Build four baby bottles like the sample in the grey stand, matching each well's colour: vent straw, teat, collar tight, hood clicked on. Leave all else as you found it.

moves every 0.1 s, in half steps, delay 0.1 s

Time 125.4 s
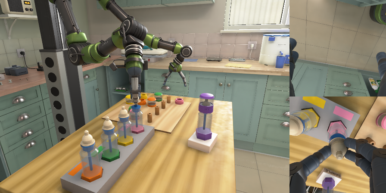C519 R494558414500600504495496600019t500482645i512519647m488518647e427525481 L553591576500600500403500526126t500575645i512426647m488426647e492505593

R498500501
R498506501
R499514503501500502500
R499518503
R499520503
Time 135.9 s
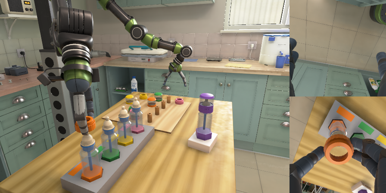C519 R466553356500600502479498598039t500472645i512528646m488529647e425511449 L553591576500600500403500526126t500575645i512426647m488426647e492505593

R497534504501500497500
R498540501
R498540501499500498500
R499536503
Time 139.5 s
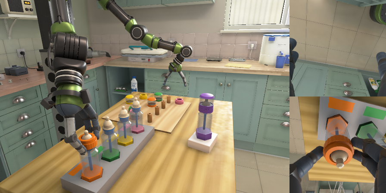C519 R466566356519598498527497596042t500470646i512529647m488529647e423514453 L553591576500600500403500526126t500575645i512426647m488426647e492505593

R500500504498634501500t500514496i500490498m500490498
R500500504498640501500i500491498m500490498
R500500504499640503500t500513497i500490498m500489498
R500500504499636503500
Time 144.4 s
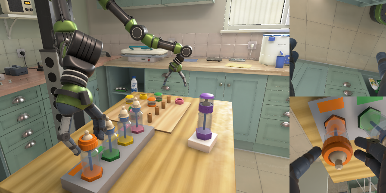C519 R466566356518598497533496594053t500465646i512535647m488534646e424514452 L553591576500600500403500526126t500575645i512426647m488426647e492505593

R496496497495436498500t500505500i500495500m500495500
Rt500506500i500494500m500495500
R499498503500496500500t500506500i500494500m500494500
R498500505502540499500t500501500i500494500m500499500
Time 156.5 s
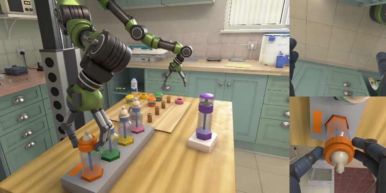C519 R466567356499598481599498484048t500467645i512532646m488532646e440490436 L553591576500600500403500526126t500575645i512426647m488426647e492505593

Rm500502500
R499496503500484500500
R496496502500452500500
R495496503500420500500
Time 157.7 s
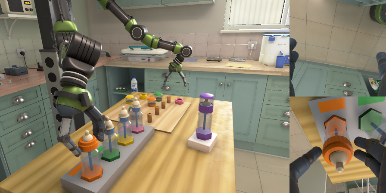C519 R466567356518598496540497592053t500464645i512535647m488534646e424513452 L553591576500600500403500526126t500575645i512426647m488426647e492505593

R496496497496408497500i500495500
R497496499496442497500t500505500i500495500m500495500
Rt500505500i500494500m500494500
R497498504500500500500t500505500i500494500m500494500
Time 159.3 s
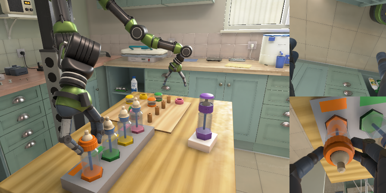C519 R466567356518598493547498588038t500473644i512529647m488527646e425514453 L553591576500600500403500526126t500575645i512426647m488426647e492505593

R497498504498556501500
R497498504498562501500
R498498505498562501500
R498496505498560501500
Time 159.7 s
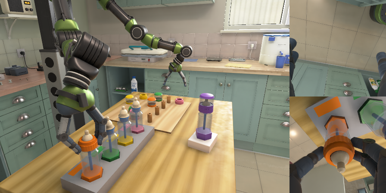C519 R466567356515598487575498566038t500473644i512529647m488527646e428511451 L553591576500600500403500526126t500575645i512426647m488426647e492505593

R497496504498542501500
hold
R499498503501508502500
hold
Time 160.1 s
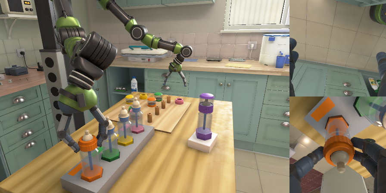C519 R466567356512598484586498551038t500473644i512529647m488527646e430509449 L553591576500600500403500526126t500575645i512426647m488426647e492505593

hold
R496496502
R497496504498510501500
R497496504498530501500
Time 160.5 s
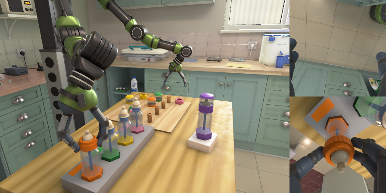C519 R466567356511598485586498551038t500473644i512529647m488527646e431508448 L553591576500600500403500526126t500575645i512426647m488426647e492505593

R499498503498548501500
R499498503500558500500
R498498505500562500500
R498496505500564500500
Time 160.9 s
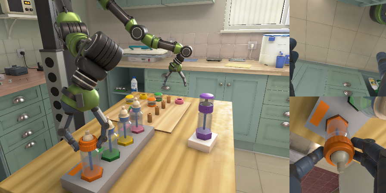C519 R466567356507598482598497521038t500473644i512529647m488527646e435502444 L553591576500600500403500526126t500575645i512426647m488426647e492505593

R498496505501552502500
R497496504501532502500
hold
hold
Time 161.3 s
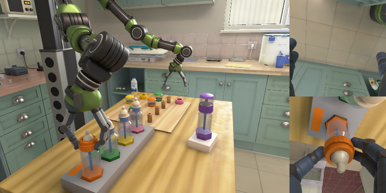C519 R466567356502598481600498499038t500473644i512529647m488527646e437496440 L553591576500600500403500526126t500575645i512426647m488426647e492505593

hold
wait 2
R497496504498504501500t500523492i500479494m500480494
R497494504498506501500t500508498i500493499m500493499
R498494505500502500500t500499500i500501500m500501500
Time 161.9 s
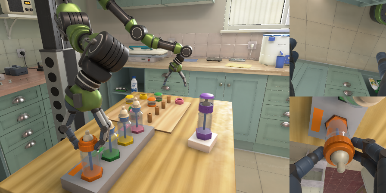C519 R466567356502598481600497498038t500473644i512529647m488527646e438496439 L553591576500600500403500526126t500575645i512426647m488426647e492505593

R497494504500492500500t500498500i500502500m500502500
R497496504500456500500t500498500i500503500m500503500
R496496502500420500500t500497500i500504500m500504500
R495496503498390501500t500494500i500505500m500506500
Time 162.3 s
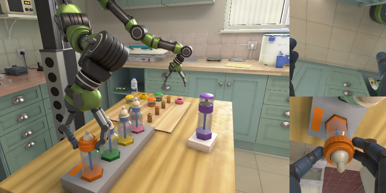C519 R466567356503598481600497504043t500470645i512531647m488530647e437498441 L553591576500600500403500526126t500575645i512426647m488426647e492505593

R494494501498376501500i500503500
R494496501498370501500m500503500
R496496500498376501500t500504501i500495500m500495500
R497496499496406500500t500504501m500495500
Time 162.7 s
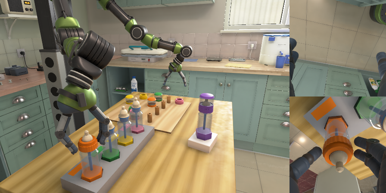C519 R466567356515598488575497566053t500464645i512535647m488535647e429510450 L553591576500600500403500526126t500575645i512426647m488426647e492505593

R497496499496442500500t500504501i500495500m500495500
Rt500505500i500494500m500495500
R499498503500496500500t500505500i500494500m500494500
R498500505500520500500t500501500i500499500
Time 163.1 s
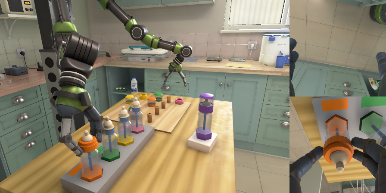C519 R466567356518598494541498591043t500469646i512530647m488529647e424514453 L553591576500600500403500526126t500575645i512426647m488426647e492505593

R498500505500538500500t500506499i500495499m500496499
R497500504500548500500t500519494i500486496m500487496
R497500504500552500500t500530488i500478493m500479493
R497500504500554500500t500523492i500482495m500483495
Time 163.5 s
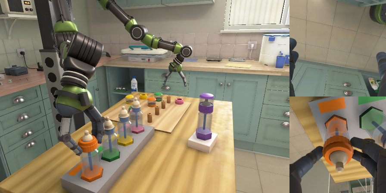C519 R466567356517598491558498581039t500471645i512528647m488527647e426512452 L553591576500600500403500526126t500575645i512426647m488426647e492505593

R499498503500552500500
R497498504500538500500i500481495
Rt500523492i500480494m500481494
R497498504
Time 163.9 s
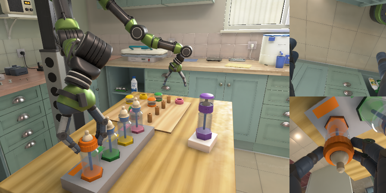C519 R466567356514598487577498564038t500472645i512528647m488527647e429510450 L553591576500600500403500526126t500575645i512426647m488426647e492505593

hold
hold
R499498503498520501500
R499498503498540501500
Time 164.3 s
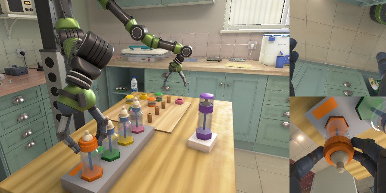C519 R466567356514598486579497562038t500472645i512528647m488527647e429510450 L553591576500600500403500526126t500575645i512426647m488426647e492505593

R500498504500556500500
R500498504500562500500
R498498505501564502500
R498498505501560502500
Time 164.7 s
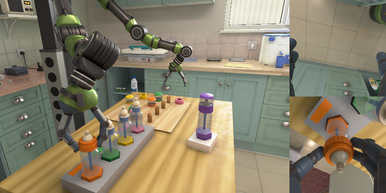C519 R466567356509598483594497534038t500472645i512528647m488527647e434504445 L553591576500600500403500526126t500575645i512426647m488426647e492505593

R497498504501542502500t500526490i500477493m500479493
Rt500529489i500475492m500477492
Rt500530487i500474491m500475491
hold
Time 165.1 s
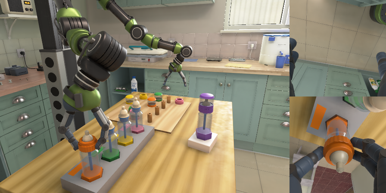C519 R466567356504598482599498512038t500472645i512528647m488527646e436500442 L553591576500600500403500526126t500575645i512426647m488426647e492505593

hold
R497496504t500523492i500480494m500481494
Rt500508498i500493499m500493499
Rt500499500i500501500m500501500
Rt500498500i500502500m500502500
Rt500497500i500503500m500503500
Rt500496500i500504500m500503500
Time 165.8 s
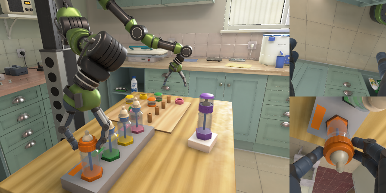C519 R466567356504598482599498511043t500470645i512531647m488529647e436500442 L553591576500600500403500526126t500575645i512426647m488426647e492505593

Rt500494500i500505500m500506500
Ri500503500m500505500
Rm500503500
Rt500499501
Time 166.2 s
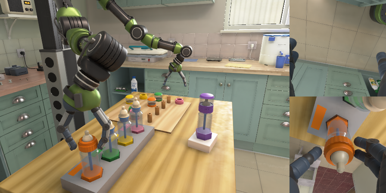C519 R466567356504598482599498511053t500464645i512535647m488535647e436499442 L553591576500600500403500526126t500575645i512426647m488426647e492505593

R499496503499502498500
R497496504499504498500
R497496504500506500500
R497496504500502500500
R499494503498492501500
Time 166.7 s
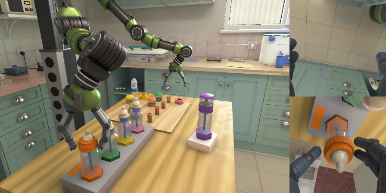C519 R466567356504598482600498509054t500464646i512535647m488535647e436499442 L553591576500600500403500526126t500575645i512426647m488426647e492505593

R499496503498466501500
R496496502500438500500
R496498502500416500500
R494496501500410500500t500505500i500496500m500496500
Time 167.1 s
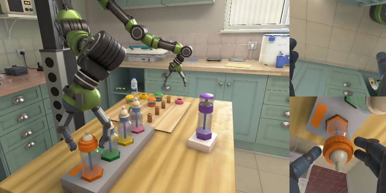C519 R466567356508598483595498531054t500464646i512535647m488535647e433505446 L553591576500600500403500526126t500575645i512426647m488426647e492505593

R495496503497428499500i500495500m500495500
R496496502497454499500t500506500i500495500m500495500
R499498503t500506500i500494500m500495500
R499500503500496500500t500506500i500494500m500495500
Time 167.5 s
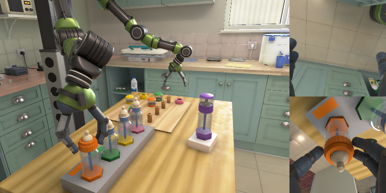C519 R466567356514598487576498565044t500469646i512530647m488530647e428511451 L553591576500600500403500526126t500575645i512426647m488426647e492505593

R499500503500504500500t500501500i500499500m500495500
R497500504500508500500t500507498i500495499m500495499
R499500503500512500500t500520493i500485496m500486496
R499498503500516500500t500531487i500476492m500478492
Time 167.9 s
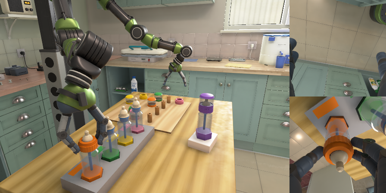C519 R466567356514598487577498564040t500471646i512529647m488528647e429510450 L553591576500600500403500526126t500575645i512426647m488426647e492505593

R499498503500526500500t500532486i500474491m500476491
R499498503500536500500i500474491m500475491
R500498504500542500500
R500498504498546501500
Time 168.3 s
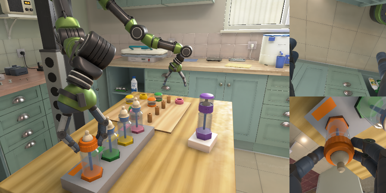C519 R466567356512598485584498554038t500473645i512528647m488528646e430509449 L553591576500600500403500526126t500575645i512426647m488426647e492505593

R498498505498548501500
R497498504500546500500
R497498504500534500500
hold
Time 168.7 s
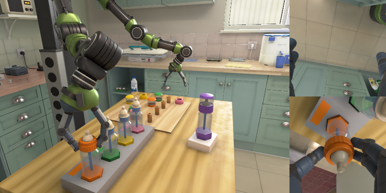C519 R466567356508598482596498529038t500473645i512528646m488528646e434504445 L553591576500600500403500526126t500575645i512426647m488426647e492505593

hold
hold
hold
R499498503500522500500
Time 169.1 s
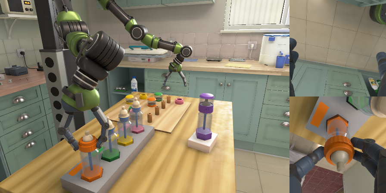C519 R466567356507598482597498525038t500473645i512528646m488528646e434503445 L553591576500600500403500526126t500575645i512426647m488426647e492505593

R500498504500538500500
R500498504500536500500
hold
R497498504
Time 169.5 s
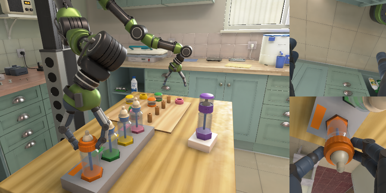C519 R466567356504598481599498511038t500473645i512528646m488528646e436500442 L553591576500600500403500526126t500575645i512426647m488426647e492505593

hold
hold
R497498504500520500500
R498498505500532500500
R498498505500536500500
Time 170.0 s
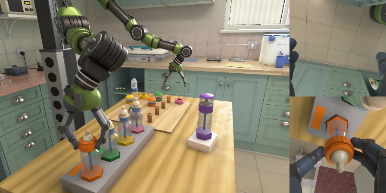C519 R466567356503598481600498507038t500473645i512528646m488528646e436499442 L553591576500600500403500526126t500575645i512426647m488426647e492505593

R498498505500530500500t500524491i500480494m500481494
Rt500508498i500493499m500493499
R497500504t500499500i500501500m500501500
R497498504500510500500t500498500i500502500m500502500
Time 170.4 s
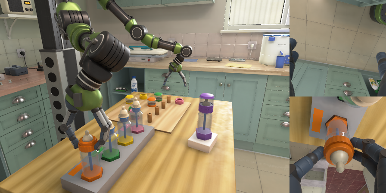C519 R466567356501598481600498495040t500471645i512528646m488528646e438495439 L553591576500600500403500526126t500575645i512426647m488426647e492505593

Rt500498500i500504500m500503500
R497494504t500497500i500504500m500503500
R497492504t500494500i500506500m500505500
R497482504
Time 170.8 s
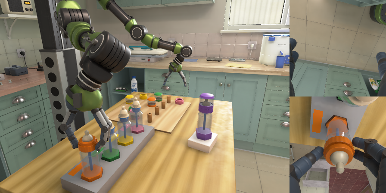C519 R466567356500598481600498491047t500468645i512532646m488532646e439493438 L553591576500600500403500526126t500575645i512426647m488426647e492505593

R498468505
R498448510500496500500m500502500
R501432515500490500500
R503422528502480499500
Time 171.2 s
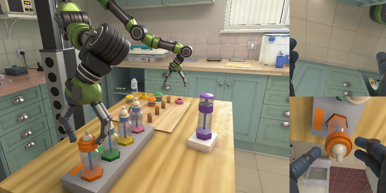C519 R466560357501598481600498493055t500463645i512536646m488536646e438497440 L553591576500600500403500526126t500575645i512426647m488426647e492505593

R506424546503472501500
R508436568503464501500
R510452585504458500500
R511472596504456500500
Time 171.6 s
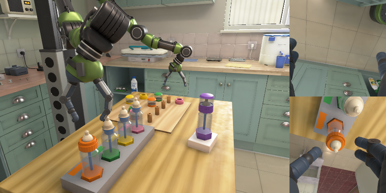C519 R467550365503598483600498509055t500463645i512536646m488536646e436504446 L553591576500600500403500526126t500575645i512426647m488426647e492505593

R514488601505454502500
R515502603504452503500
R517512602504452503500
R516518600504452503500
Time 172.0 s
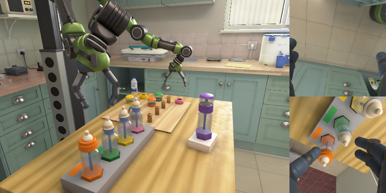C519 R471549383507599487592498539055t500463645i512536646m488536646e431517463 L553591576500600500403500526126t500575645i512426647m488426647e492505593

R515522598504454503500
R514524596504452503500
R513524595504452503500
R514524592504452503500
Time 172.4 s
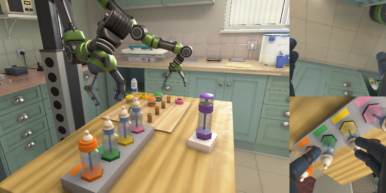C519 R473552398508599491580499560055t500463645i512536646m488536646e427523472 L553591576500600500403500526126t500575645i512426647m488426647e492505593

R514524592504454503500
R513524590504454503500
R514524587502452504500
R513522586501452502500
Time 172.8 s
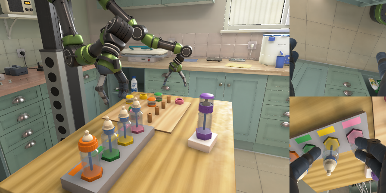C519 R476556413509599495560499580055t500463645i512536646m488536646e421528484 L553591576500600500403500526126t500575645i512426647m488426647e492505593

R513522586501452502500
R513522586502454504500
R513522586502454504500
R514522583502452504500
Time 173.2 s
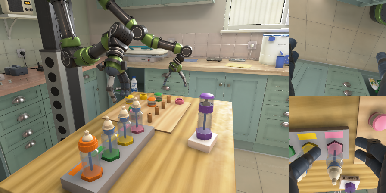C519 R478560428507600497535500594055t500463645i512536646m488536646e414531493 L553591576500600500403500526126t500575645i512426647m488426647e492505593

R513522581501452502500
R512522579501452502500
R512522579501454502500t500498500i500501500m500501500
R511522578501454502500
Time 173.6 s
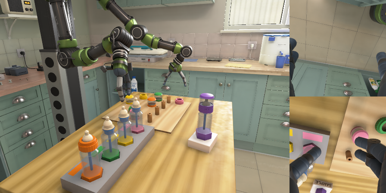C519 R481565443505600500504500600055t500463645i512536646m488536646e405532500 L553591576500600500403500526126t500575645i512426647m488426647e492505593

R513524577501452502500
R512526575499452503500
R511528573499452503500
R511528573499452503500
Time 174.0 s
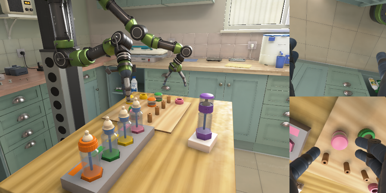C519 R483569454504600501480500598057t500462645i512536646m488536646e400533503 L553591576500600500403500526126t500575645i512426647m488426647e492505593

R510532571499452503500
R509536570499454503500
R509542565499454503500
R508544559501458502500
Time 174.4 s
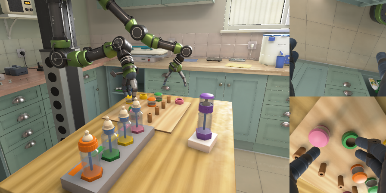C519 R485575466501600500453500589057t500462645i512536646m488536646e394532505 L553591576500600500403500526126t500575645i512426647m488426647e492505593

R507548548500462500500
R504544534500470500500
R501540520498478501500
R498526510
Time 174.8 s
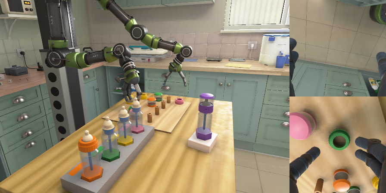C519 R486583474500600500436500577057t500462645i512536646m488536646e390532505 L553591577500600500403500526126t500575645i512426647m488426647e492505593

R500514504500494500500
hold
hold
R498498501
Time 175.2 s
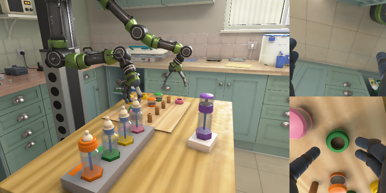C519 R487585475500600500433500574057t500462645i512536646m488536646e390532505 L553591576500600500403500526126t500575645i512426647m488426647e492505593

hold
hold
hold
R497500499
R496500497
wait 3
